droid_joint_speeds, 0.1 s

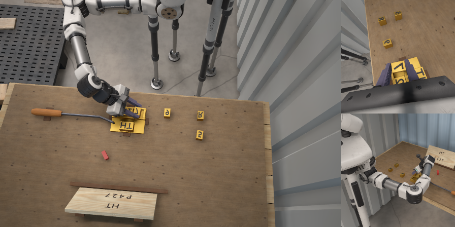R joints 70 88 -90 115 -56 72 -67, 636 46 876, -18 62 -77, 96 28 1, 36. Torso joints 577. Base. Camera 923 332 1878, -31 -15 -94, -44 90 0

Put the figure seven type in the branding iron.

[0.01, -0.09, -0.11, -0.02, -0.07, 0.04, -0.15, 1.00, 0.000, 0.000, 0.000, 0.00]
